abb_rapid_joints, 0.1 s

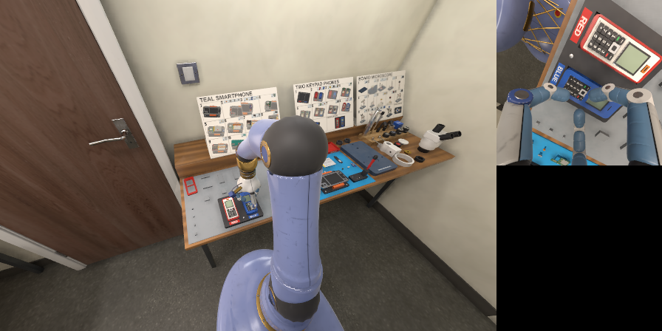R joints 1 15 -1 119 -1 54 -2, 403 -15 44, -15 -1 -99, 99 1 -15, 31, tips 0 -24 133, 20 12 132, -20 12 132. Torso joints 382. Base. Camera 18 124 648, 68 -23 -69, -32 -95 0
MoveAbsJ [1.5,15.3,-0.6,119.4,-0.6,53.7,-2.4], vmax, fine, tool0;
g_MoveTo 31.2;
Set_thumb [0.0,-23.8,132.7];
Set_index [20.4,11.8,132.2];
Set_middle [-20.2,11.9,132.3];
Set_torso [381.9];
Set_base [0.0,0.0,0.0];

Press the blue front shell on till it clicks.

MoveAbsJ [1.5,16.8,-0.6,118.4,-0.5,54.4,-2.4], vmax, fine, tool0;
g_MoveTo 31.9;
Set_thumb [0.0,-23.9,132.8];
Set_index [20.6,11.8,132.3];
Set_middle [-20.5,12.4,132.4];
